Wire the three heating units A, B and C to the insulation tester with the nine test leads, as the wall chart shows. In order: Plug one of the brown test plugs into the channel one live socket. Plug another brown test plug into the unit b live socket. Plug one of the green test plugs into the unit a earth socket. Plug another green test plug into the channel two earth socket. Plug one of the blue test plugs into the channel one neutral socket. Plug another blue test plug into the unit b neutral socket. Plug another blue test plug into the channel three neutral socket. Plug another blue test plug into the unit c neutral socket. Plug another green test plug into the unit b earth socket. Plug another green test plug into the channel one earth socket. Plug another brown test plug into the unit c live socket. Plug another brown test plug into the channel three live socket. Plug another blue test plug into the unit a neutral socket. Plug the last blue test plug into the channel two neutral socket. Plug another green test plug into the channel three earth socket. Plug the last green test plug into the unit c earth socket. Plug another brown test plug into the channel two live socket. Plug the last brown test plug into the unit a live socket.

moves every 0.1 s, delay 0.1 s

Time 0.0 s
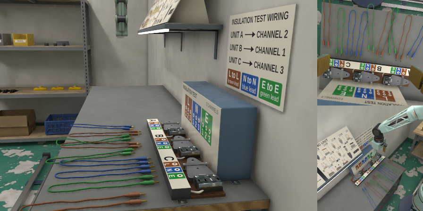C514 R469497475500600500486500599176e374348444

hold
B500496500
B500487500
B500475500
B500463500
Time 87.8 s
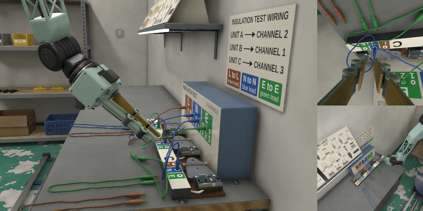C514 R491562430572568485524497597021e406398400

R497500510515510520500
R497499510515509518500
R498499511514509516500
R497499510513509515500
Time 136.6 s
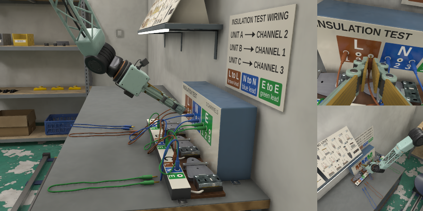C514 R517563503582556512515500401010e410429421

R512500502
R513501502
R514502502
R513502502
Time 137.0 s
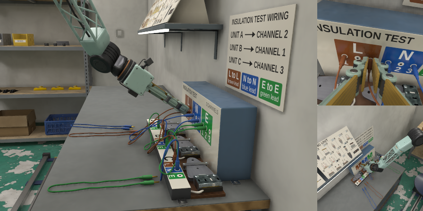C514 R520563503581557512515500401010e412430421

R513503502
R511502502
R504501501
R498500500
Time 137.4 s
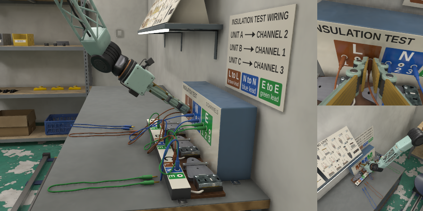C514 R521563503581557512515500401010e413430421

R498500500
R499500499
R499500499
hold
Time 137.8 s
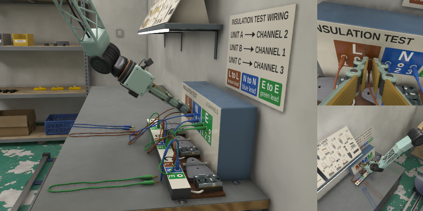C514 R521562503582556513515500401010e413430421

R499500499500500500510
hold
R498500500
hold
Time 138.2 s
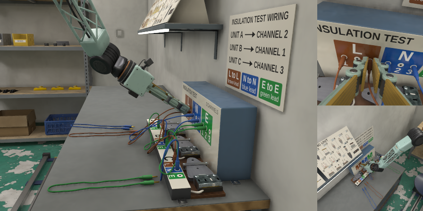C514 R521563503582556513515501401017e413430420

R498499500
R494493499
R486485498
R474478497
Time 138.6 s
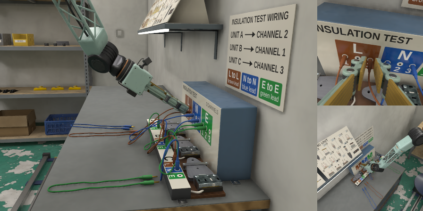C514 R519560503582555513515501401021e412429420

R466476496
R458476495499501500500
R453479497
R451488506499503501500
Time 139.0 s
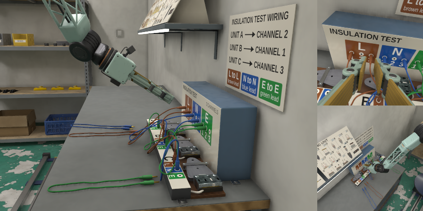C514 R503550501582555514516501401021e402417418

R451497516499505501500
R455509526498507501500
R458516531499508501500
R461519535499508501500
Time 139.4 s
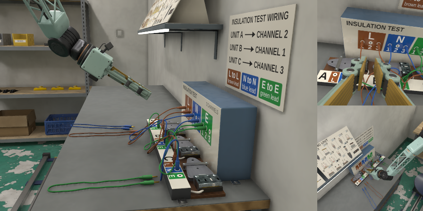C514 R482550509582556508509500400021e388416423

R461518534499507501500
R462519534500506501500
R462519534501506501500
R462519535501506501500
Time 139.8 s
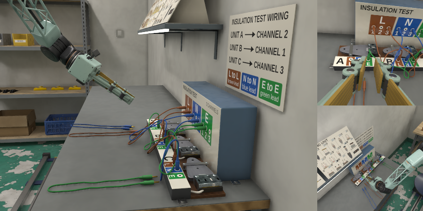C514 R465558524581558498498499400021e377432435

R463519534501505500500
R467523533501505500500
R472528530501505500500
R487537521501503500500
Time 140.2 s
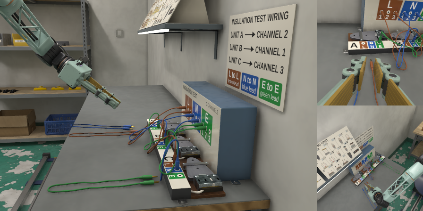C514 R449567538579560490487499401021e368453446

R501540512501501499500
R509533504501500499500
R510523501
R507510499
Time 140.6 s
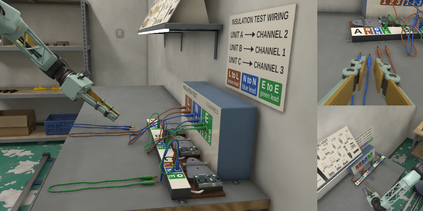C514 R449582543579560486483499401021e366475451

R503504500
hold
hold
R509502498
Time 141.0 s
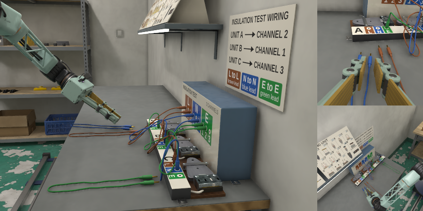C514 R450584543579560488485500401021e367476451

R517504497
R520510497
R517515497
R511516498
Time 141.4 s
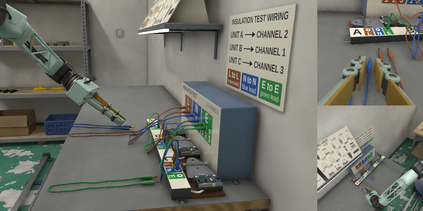C514 R456587542579560487484500401021e371478451

R504513500501499500479
R500507501
R500502500500500500500
hold
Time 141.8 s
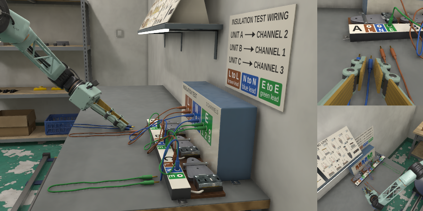C514 R458592541579560488485500401016e373481451

hold
hold
R500499500
R500490499501501500500
R500479499504503500500
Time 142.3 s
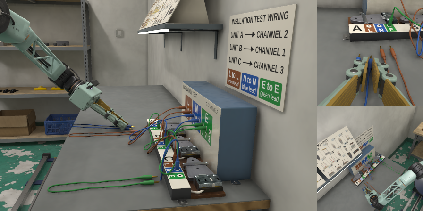C514 R458592542579560488485500401010e373482451

R500471496515510500500
R501469493527518500500
R500472492531521501500
R500477493531522502500
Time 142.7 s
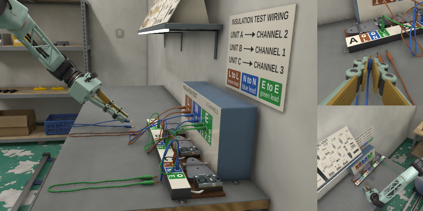C514 R458581540579561491471523407010e373467448

R501480493531524502500
R501480493531525502500
R501480493531525503500
R503482493531525503500
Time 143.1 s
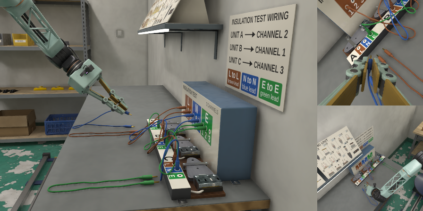C514 R459571537575566496444560443010e375451444

R506484493531526504500
R511487493532528504500
R515489493532529505500
R517491493532529505500
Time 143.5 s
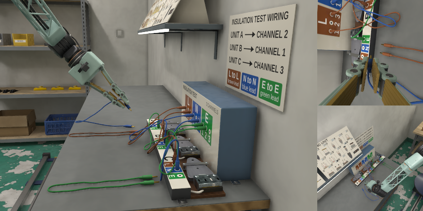C514 R461564534571570500430571503010e378439438

R519491494533531506500
R521493494532531507500
R522492494531532507500
R523491495531532507500
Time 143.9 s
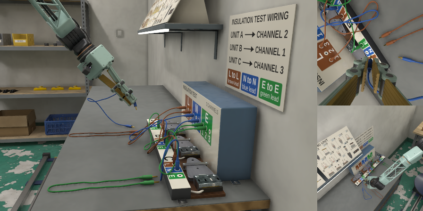C514 R470561531566575504441548565010e385432433

R524494496529532507500
R528506497523526506500
R531518500517518504500
R531528502510510502500
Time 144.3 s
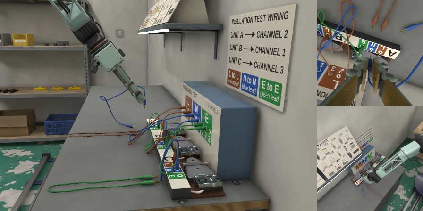C514 R480559529560580507477509597010e394430429

R527531503
R518527503
R510523502
R503513501
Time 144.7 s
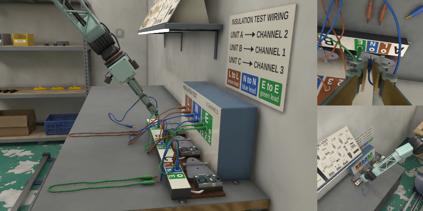C514 R492571530558581508487500599010e403441431

hold
R499500500
hold
hold
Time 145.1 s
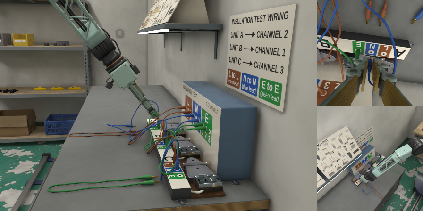C514 R493574531559580509486500599010e403443432

hold
hold
hold
R499503500500500499500
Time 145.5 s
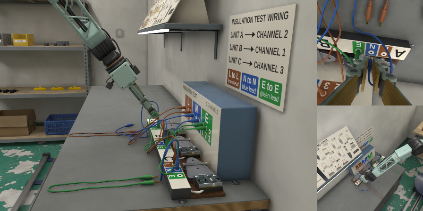C514 R493575531559580509486500599010e403443432

R498506500500500498500
R498508500
R499509500500500498500
R500510500
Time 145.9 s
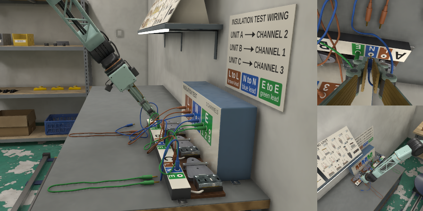C514 R492577531561579509486500599010e402445432

R500511500
R500512500
R501515500500500501500
R501516500
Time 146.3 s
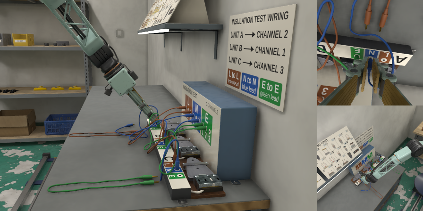C514 R492580531562578509486500599010e402447434

R502516500
R502514500500500502500
R502513500
R501507500
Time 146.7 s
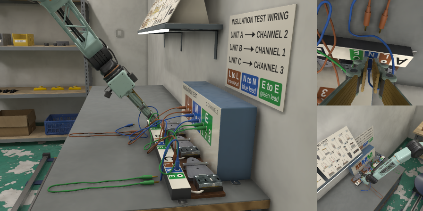C514 R492582531563577509486500599010e402449434

R500500499
R499499499
hold
R500499500
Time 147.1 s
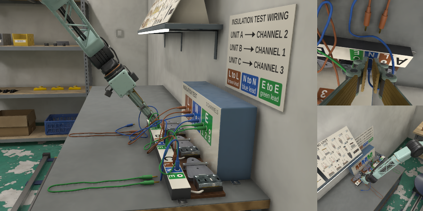C514 R492581531561579509486499599010e403448434

hold
hold
hold
R500499500500500500510
